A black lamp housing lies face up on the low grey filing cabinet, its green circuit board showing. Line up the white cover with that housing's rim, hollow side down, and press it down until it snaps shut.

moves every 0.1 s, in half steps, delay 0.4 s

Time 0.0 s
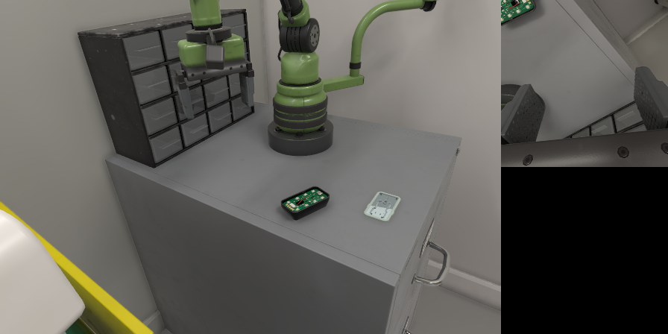C530 R483545386500600500406500467094

hold
R508502499500502500500
R522506499500506500500
R549516498500514500500
R582528498500524500500
R611538494500534500500
R626546494500540500470
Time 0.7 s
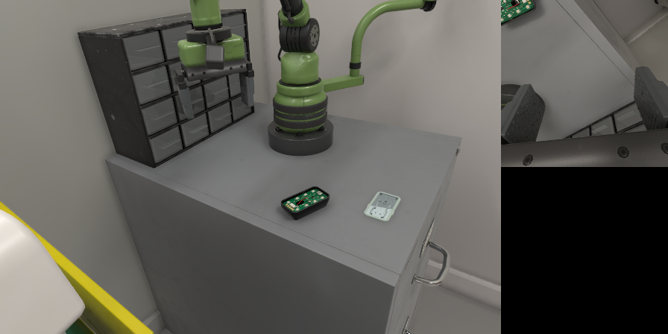C530 R483545386500600500406500467094

R633550495500544500500
R636554496499546498500
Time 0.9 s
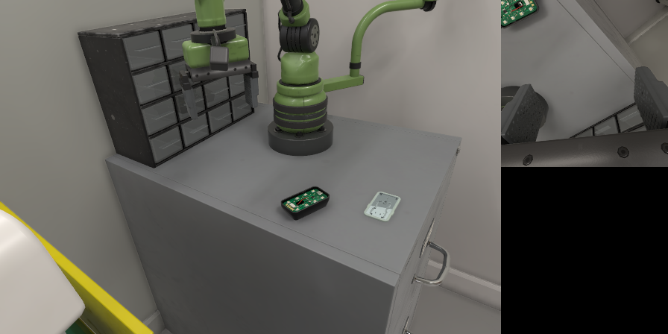C530 R484545386500600500405500468094

R636558496499546498500
R633562495499546498500
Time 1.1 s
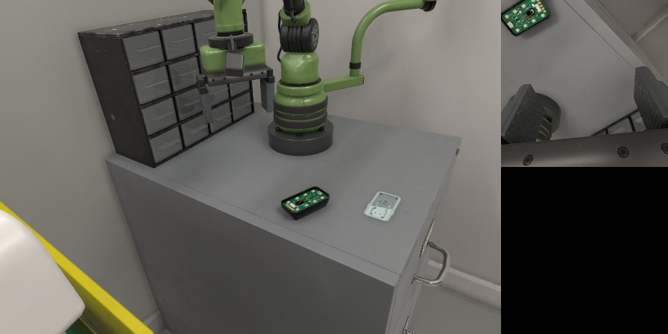C530 R491548386500600500403500475094

R631566496499546498500
R630568494499548498500
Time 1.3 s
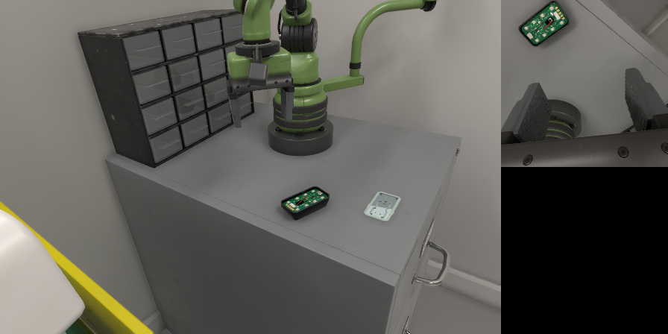C530 R501551386499600500401499485077

R628572495499548498500
R626576494499546498500
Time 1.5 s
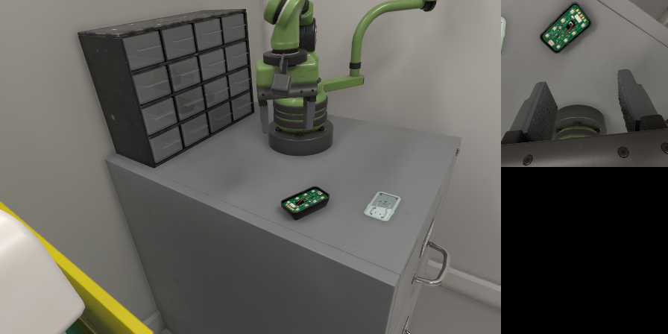C530 R514557385499600500400499501064

R622582496499546498500
R616588496499546498500
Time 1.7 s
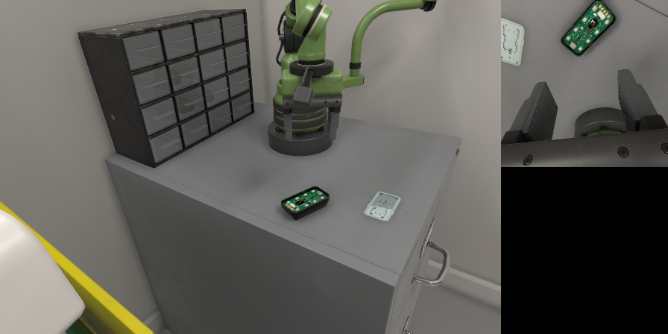C530 R524562385499600500401499513064

R603588497499544498500
R585584496499538498500
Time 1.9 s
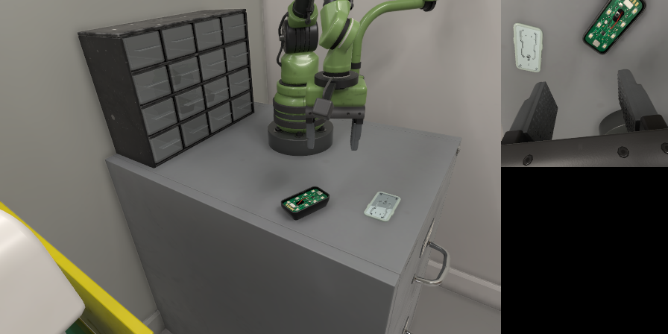C530 R532566385499600500403499523064

R562570497501530497500
R540554498501522497500
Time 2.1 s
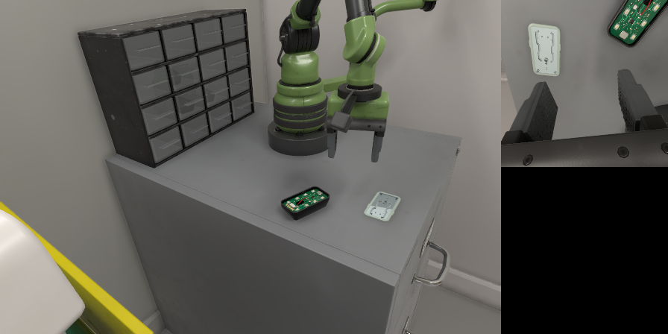C530 R542572385499600500406499535064

R522534499
R511518500
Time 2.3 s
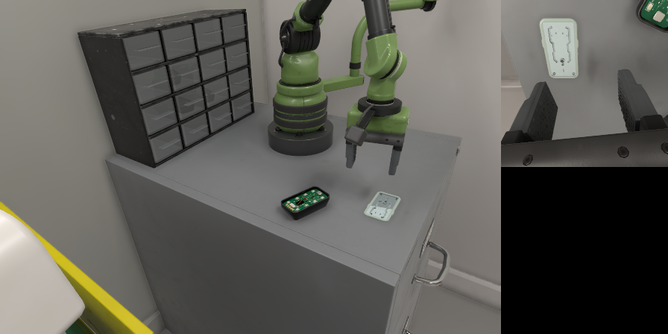C530 R553580384499600500413499549064

R504508500500502500500
hold
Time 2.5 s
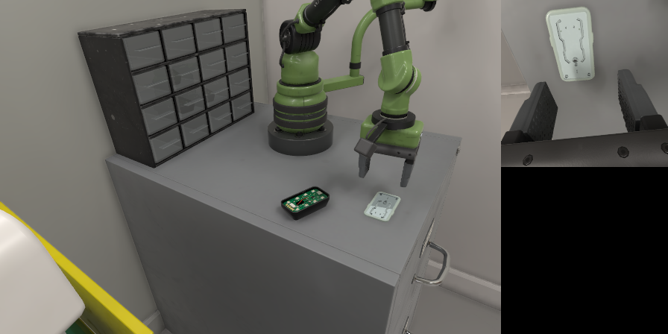C530 R558587384499600500418500557064

hold
hold
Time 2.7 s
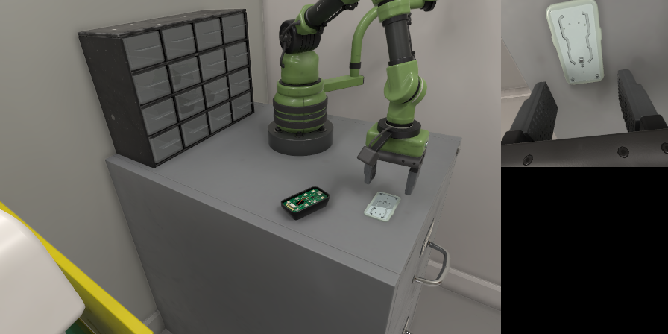C530 R561590384500600500421500561064

R497508497
R493518494498500501500
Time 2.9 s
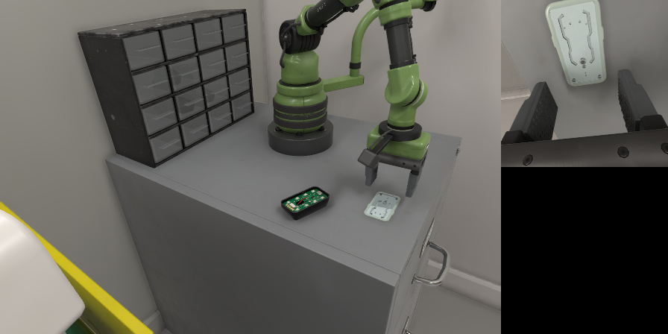C530 R561591384500600500421500561064

R489528489
R487534490
R490532491
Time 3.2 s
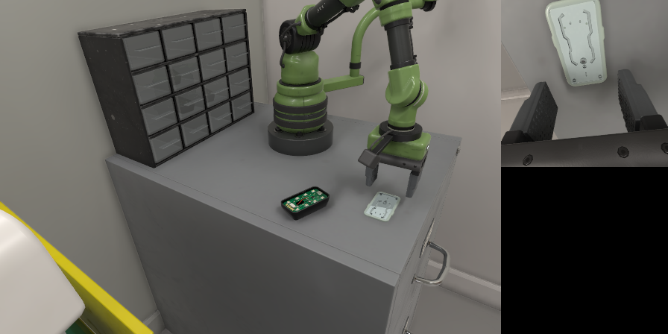C530 R561591384500600500421500562064

R493528494
R497518497
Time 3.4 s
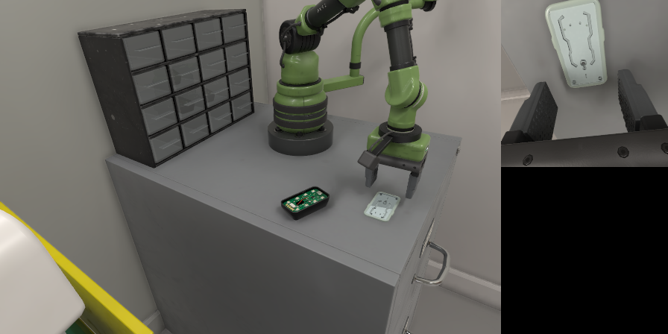C530 R561592384500600500421500561064

R499510498
hold
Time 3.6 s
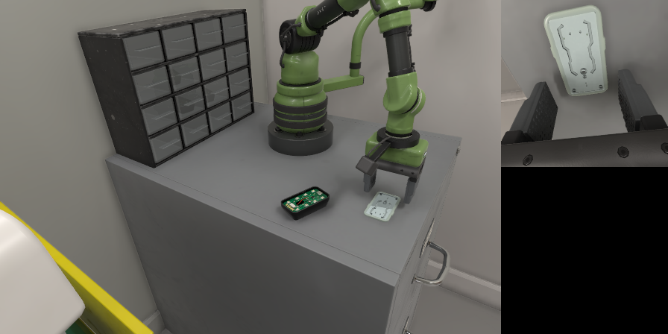C530 R560594383500600500421500561064

R500502500
hold
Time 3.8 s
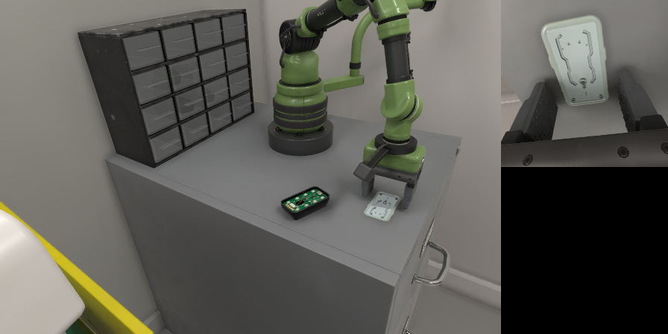C530 R559597383500600500421500562064

R500500500500500500480
hold
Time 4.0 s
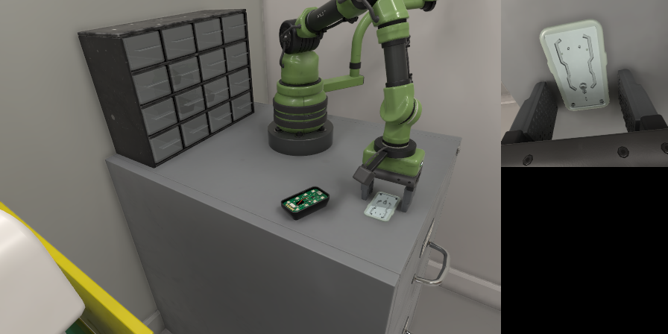C530 R559598382500600500421500562064

hold
hold
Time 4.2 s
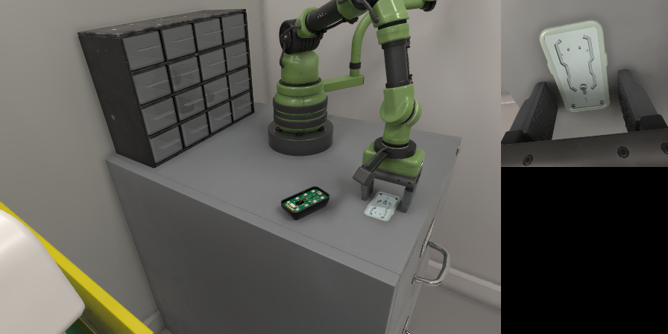C530 R559598382500600500421500562064

hold
hold
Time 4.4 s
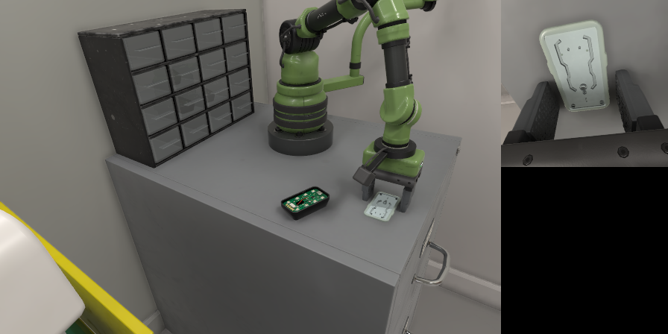C530 R559598382500600500421500562049

R498496501
R498490501502498499500
R494478501502492499500
R488470498502480499500
R477462497500460500500
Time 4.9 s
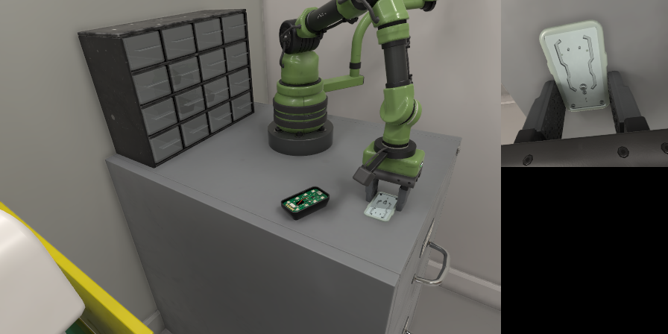C530 R559598382500600500421500562046

R468460496500438500500
R459462496500420500500
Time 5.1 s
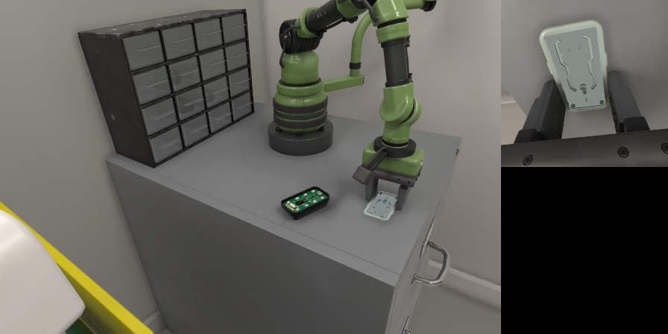C530 R559597383500600500421500561046

R453466496500408500500
R448472496500402500500
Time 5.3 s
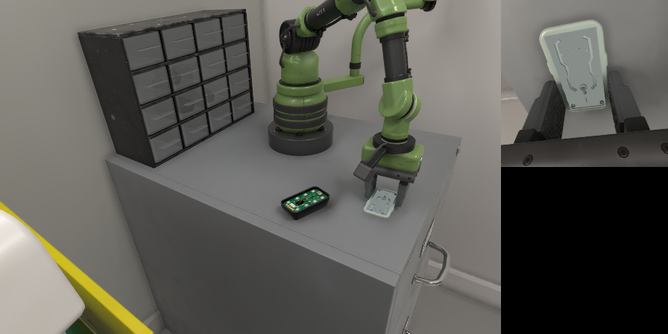C530 R558595382500600500418500557046

R444476496500398500500
R442480497500398500500
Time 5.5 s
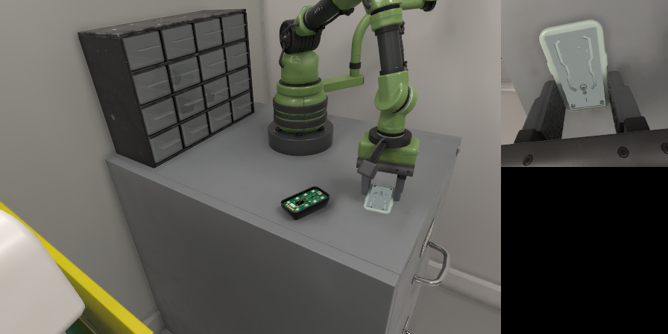C530 R556592382500600500409500542046

R441484495500398500500
R441488495500398500500
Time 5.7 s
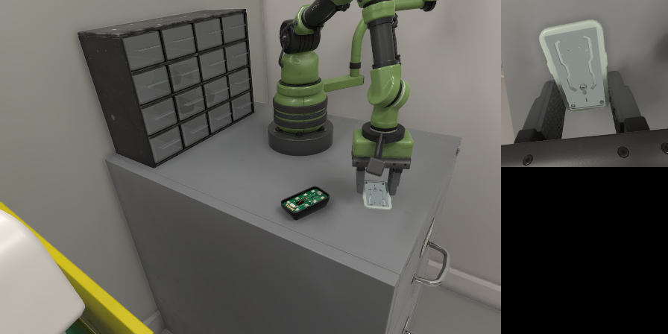C530 R552589382500600500402500518046

R441490495501396502500
R439492496501396502500
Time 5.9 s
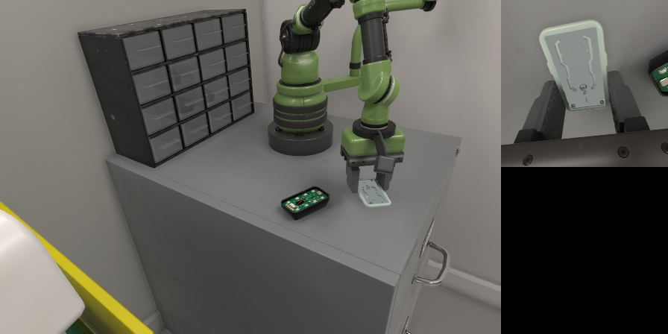C530 R547587381500600500400500491046

R439492496501396502500
R439496496500398500500
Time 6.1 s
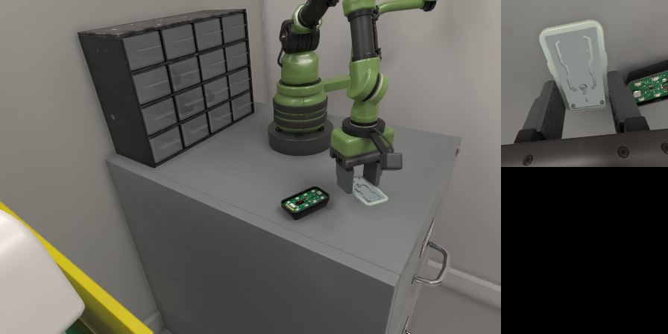C530 R544586381501600500404501471046

R439498496500398500500
R441500495498398501500
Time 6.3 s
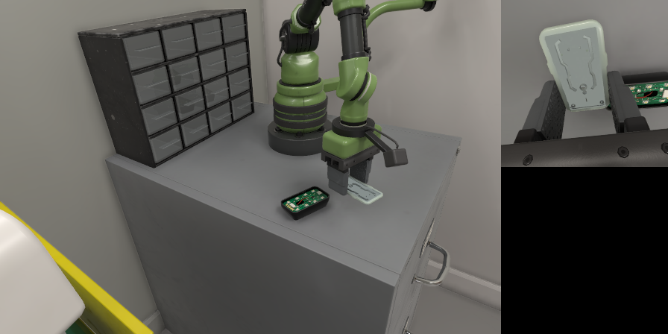C530 R538585380500600500420501440046

R439502496498396501500
R441504495500396500500
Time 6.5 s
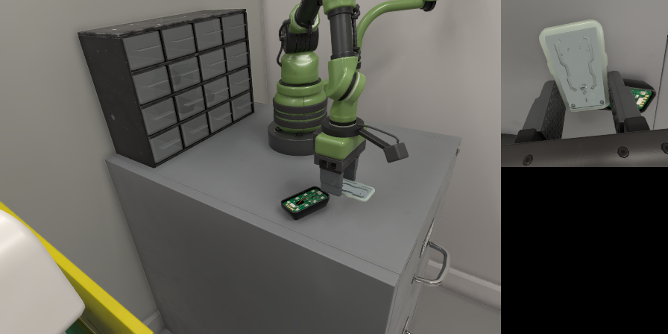C530 R533585380500600501440501420046

R441508495500398500500
R448510496500410500500
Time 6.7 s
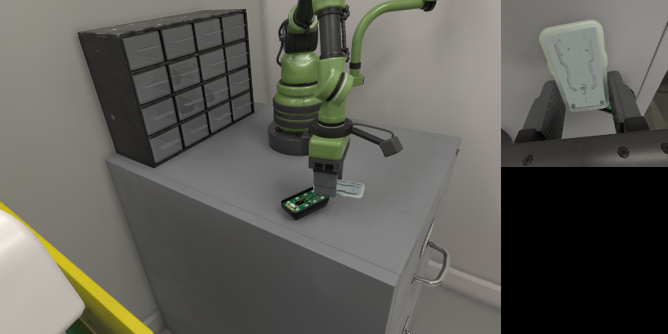C530 R529584380500600501464501407046

R455512497500422500500
R469512498500442500500
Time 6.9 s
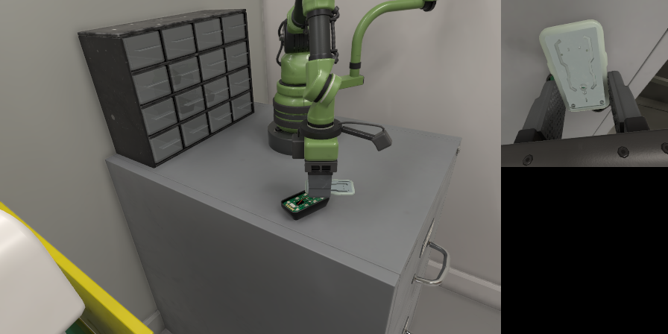C530 R524585379500600500491500400046

R480510498501460502500
hold
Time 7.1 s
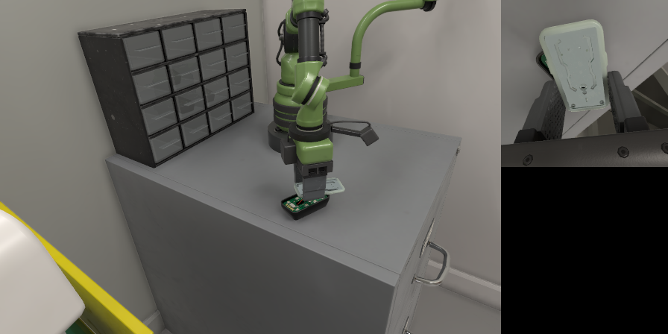C530 R520585379500600500512500401046

R495504498498490501500
hold
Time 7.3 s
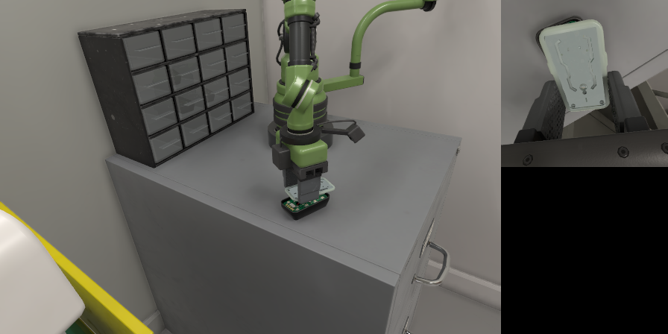C530 R516586378500600500539500408046

hold
R500500500500500500500
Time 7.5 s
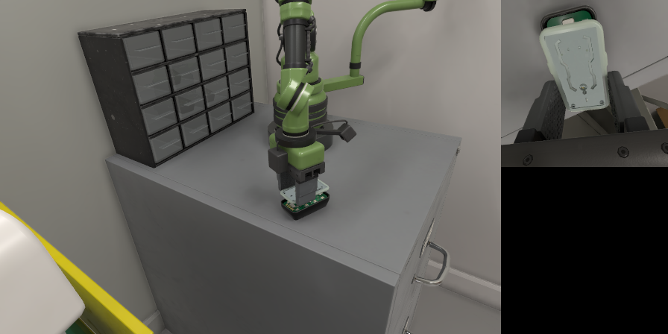C530 R514587378500600500548500413046

hold
hold
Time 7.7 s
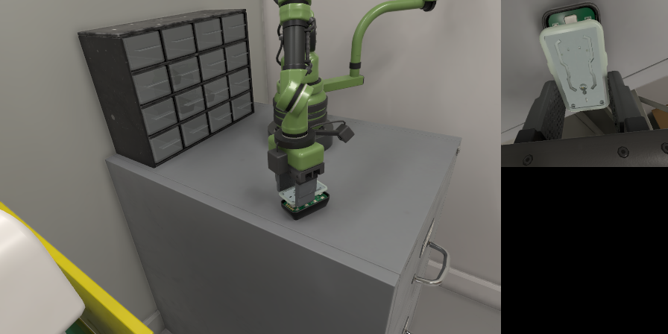C530 R514587378500600500550500414046

R503506501
R506512504
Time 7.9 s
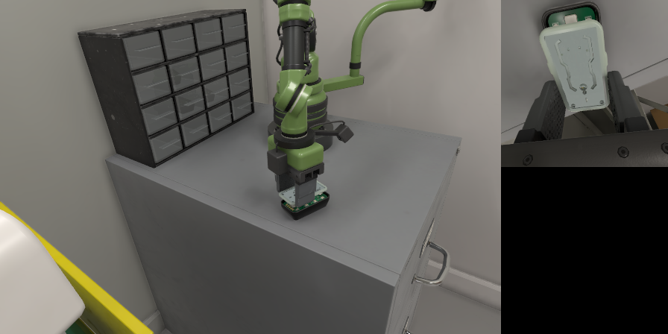C530 R514587378500600500551500414046

R507518506
R506520504
R503518503
R503514501
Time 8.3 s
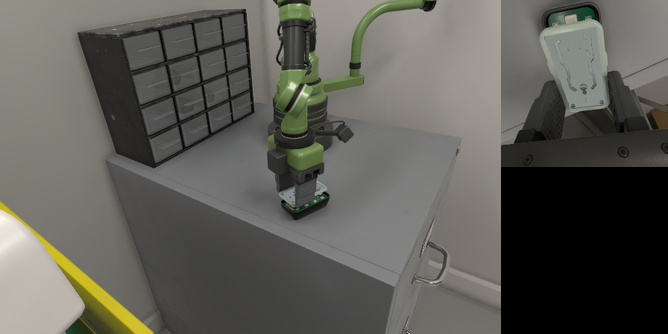C530 R514587378500600500551500414046

hold
R500506500500500500509
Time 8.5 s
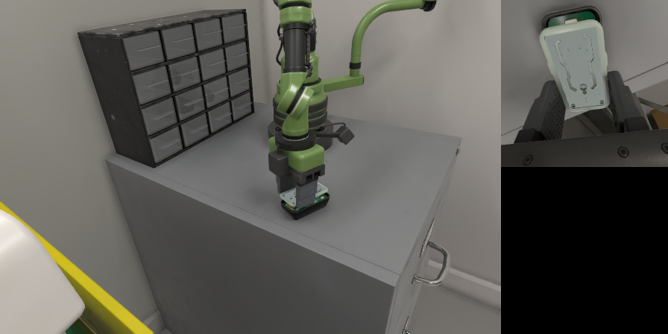C530 R514589378500600500551500414046

hold
R500502500
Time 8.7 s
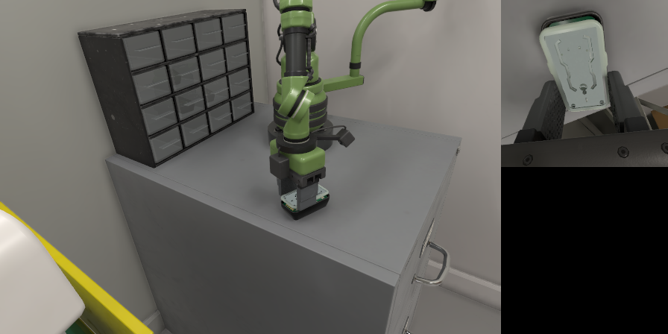C530 R515590379500600500551500414046

hold
hold
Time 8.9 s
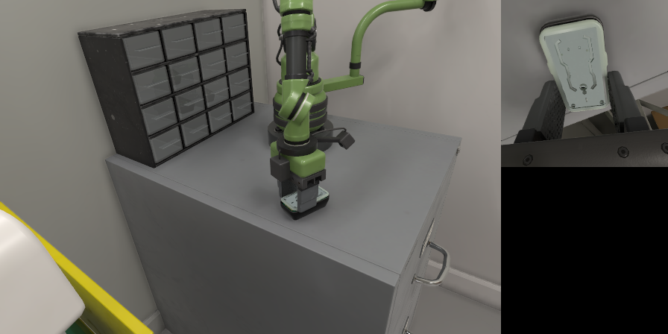C530 R515591379500600500551500414046

hold
R503490501
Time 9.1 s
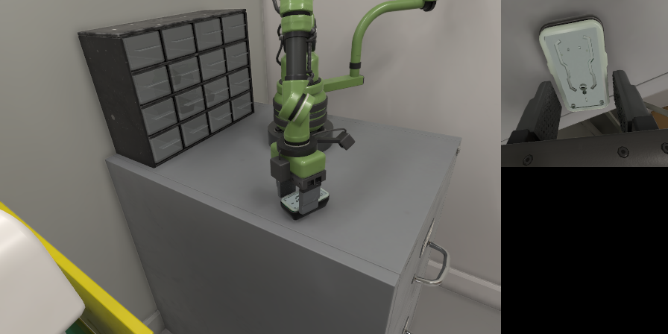C530 R515592379500600500551500414055

R503482503
R509480507
R515484509500500500460
R520492511500500500460
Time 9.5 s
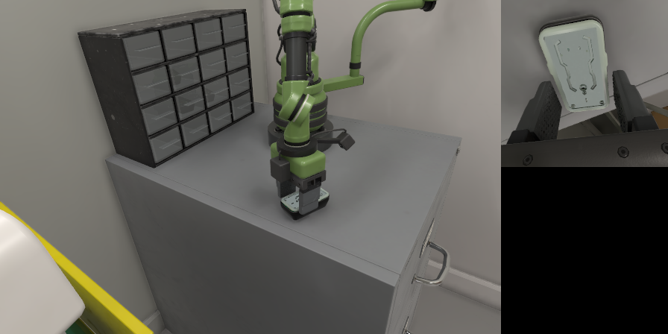C530 R515592379500600500551500414055

R522498510500500500464
R517508510
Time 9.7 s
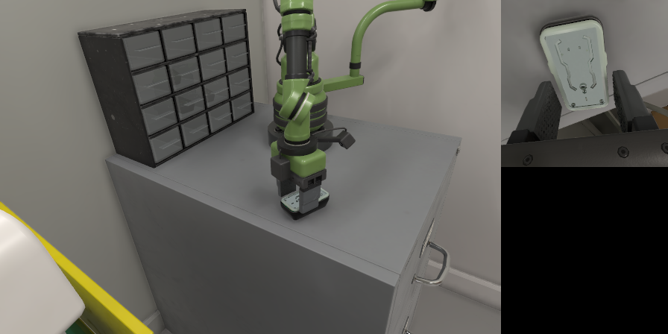C530 R515590379500600500551500414055

R511514506
R506518504
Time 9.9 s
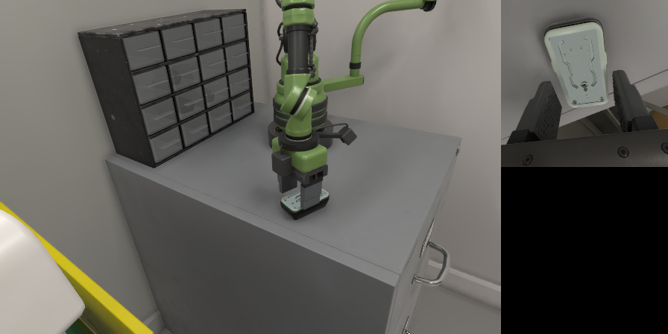C530 R516589379500600500551500414049

R503520503
R503522501
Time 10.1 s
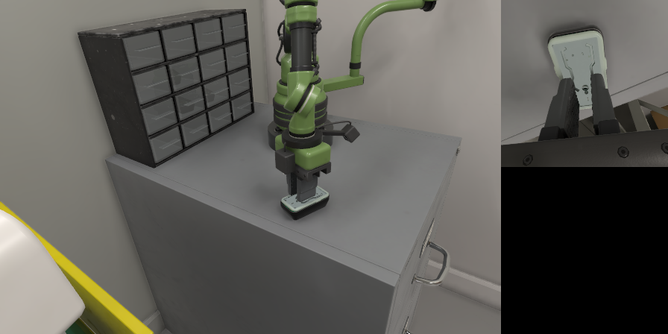C530 R517589380500600500551500414016

R501526502
R501528502
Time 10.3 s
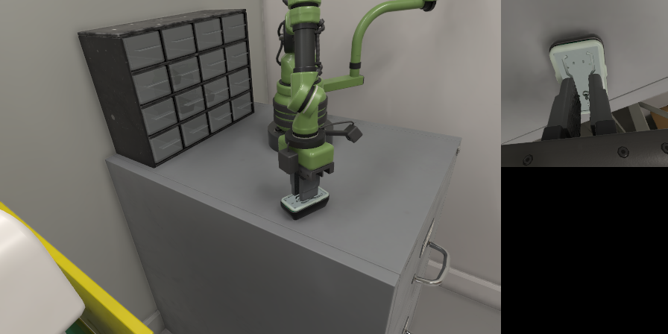C530 R519589381500600500551500414013

R501530502
hold
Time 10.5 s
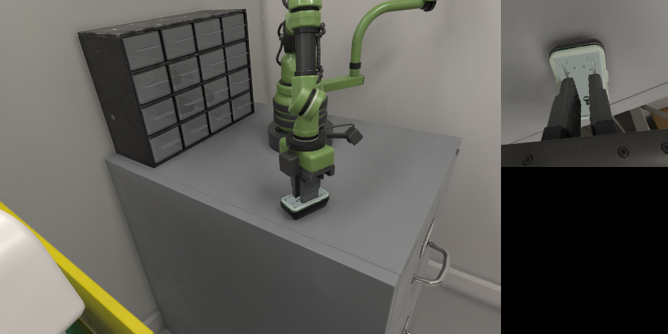C530 R519591381500600500551500414013

hold
hold
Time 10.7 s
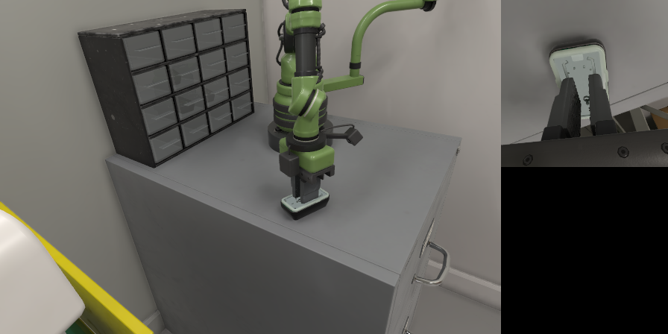C530 R519591381500600500551500414013

R501512502
R500494500
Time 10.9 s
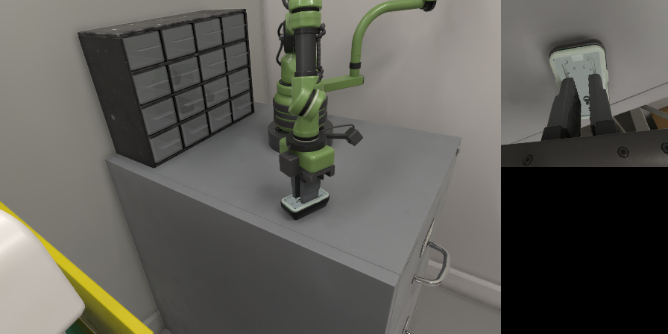C530 R519591381500600500551500414013

R497474499
R492450497502500499540
R480432489500500500540
R471428484500500500540
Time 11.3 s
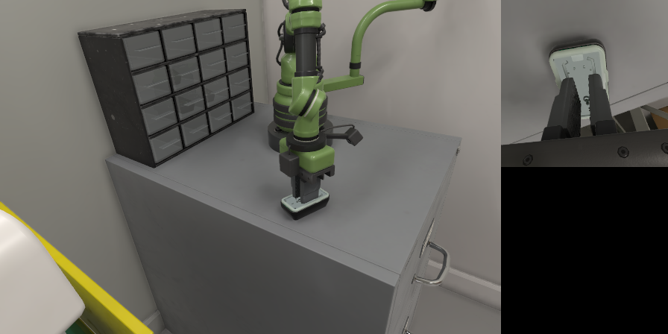C530 R519591381499600499551500414013

R467438479500500500540
R469450483500500500529
